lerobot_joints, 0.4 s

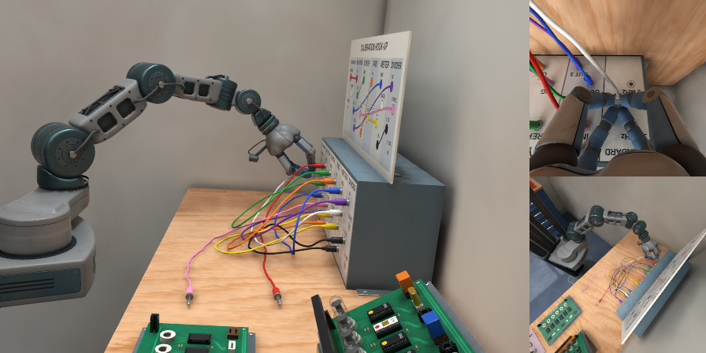R joints -68 52 47 60 31 30 -33, 778 182 140, 67 -28 -69, 72 47 51, 10, tips 0 -19 156, 18 0 155, 0 10 152, -10 0 152. Torso joints 552. Base. Camera 87 -1054 447, 40 89 -23, 92 -39 6
{"j1.pos": -68.0, "j2.pos": 51.7, "j3.pos": 47.1, "j4.pos": 59.8, "j5.pos": 31.4, "j6.pos": 29.7, "j7.pos": -33.3, "grip.pos": 6, "thumb_x.pos": 0.0, "thumb_y.pos": -18.7, "thumb_z.pos": 155.8, "index_x.pos": 18.0, "index_y.pos": 0.0, "index_z.pos": 155.5, "middle_x.pos": 0.0, "middle_y.pos": 10.1, "middle_z.pos": 152.1, "ring_x.pos": -9.9, "ring_y.pos": 0.0, "ring_z.pos": 152.2, "t1.pos": 551.8, "forward.pos": 0.0, "left.pos": 0.0, "turn_left.pos": 0.0}

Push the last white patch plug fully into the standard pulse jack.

{"j1.pos": -68.1, "j2.pos": 52.1, "j3.pos": 48.6, "j4.pos": 59.6, "j5.pos": 31.5, "j6.pos": 25.1, "j7.pos": -32.9, "grip.pos": 0, "thumb_x.pos": 0.0, "thumb_y.pos": 1.1, "thumb_z.pos": 145.1, "index_x.pos": -11.2, "index_y.pos": 0.0, "index_z.pos": 136.9, "middle_x.pos": 0.0, "middle_y.pos": -9.7, "middle_z.pos": 138.4, "ring_x.pos": 10.4, "ring_y.pos": 0.0, "ring_z.pos": 138.6, "t1.pos": 551.8, "forward.pos": -0.1, "left.pos": 0.0, "turn_left.pos": 0.0}
